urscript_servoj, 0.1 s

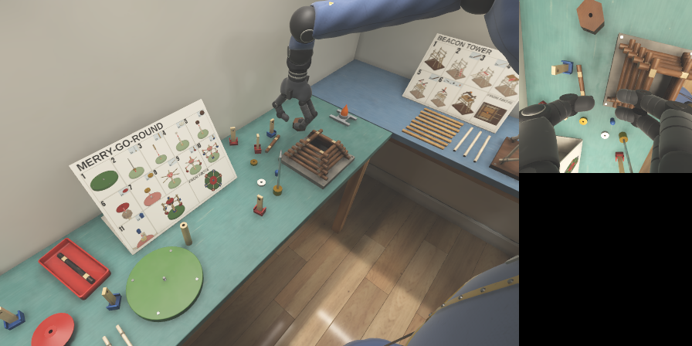R joints 112 22 -119 86 -72 22 -49, 866 -119 135, -1 0 -100, -93 -37 1, 32, tips 0 -28 159, 15 26 160, -15 26 161. Torso joints 569. Base. Camera 206 468 783, 57 -39 -72, -55 -84 1
servoj([1.9623, 0.3893, -2.0705, 1.5018, -1.2565, 0.3887, -0.8636])
rq_move(202)
set_thumb([0.000, -0.028, 0.159])
set_index([0.015, 0.026, 0.160])
set_middle([-0.015, 0.026, 0.161])
set_torso([0.569])
set_base([0.000, 0.000, 0.0000])

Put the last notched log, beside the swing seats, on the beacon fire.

servoj([1.9319, 0.3048, -2.0895, 1.3589, -1.2412, 0.4169, -0.9889])
rq_move(203)
set_thumb([0.000, -0.027, 0.159])
set_index([0.015, 0.027, 0.160])
set_middle([-0.015, 0.026, 0.160])
set_base([0.000, 0.000, 0.0001])
